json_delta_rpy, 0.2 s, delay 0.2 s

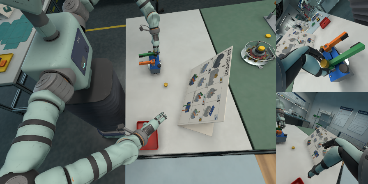R 387 -307 1086, 14 50 -85, 88 32 34, 81, tips 13 -10 103, 18 89 104, 3 90 105. L 444 198 984, 0 1 -100, -19 98 1, 32, tips 13 -17 105, 18 -62 105, 3 -62 105. Base. Camera 382 -484 1714, -8 46 -88, 99 -4 -12

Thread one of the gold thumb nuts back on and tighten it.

{"right": {"position": {"x": 0.0, "y": -0.4, "z": 0.0}}, "left": {"position": {"x": 0.0, "y": 0.0, "z": -0.5}, "rotation": {"roll": -0.2, "pitch": 0.0, "yaw": 0.9}}}
